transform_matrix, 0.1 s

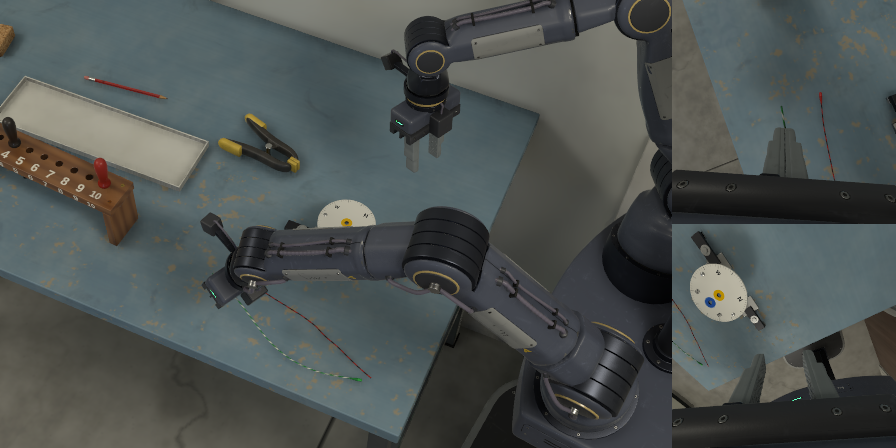R 453 -23 224, -13 8 -99, -31 -95 -4, 40. L 629 292 99, 39 -14 -91, -32 -95 1, 0. Camera 60 1019 1584, 27 -51 -82, -86 -51 4
right matrix: 0.942 -0.311 -0.129 0.453 -0.302 -0.949 0.085 -0.023 -0.149 -0.041 -0.988 0.224; gripper: 0.040
left matrix: 0.863 -0.321 0.391 0.629 -0.290 -0.947 -0.138 0.292 0.414 0.006 -0.910 0.099; gripper: 0.000

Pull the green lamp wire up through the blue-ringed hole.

right matrix: 0.892 -0.420 -0.169 0.457 -0.402 -0.906 0.132 -0.014 -0.208 -0.050 -0.977 0.208
left matrix: 0.738 -0.473 0.481 0.605 -0.392 -0.881 -0.266 0.273 0.550 0.008 -0.835 0.111
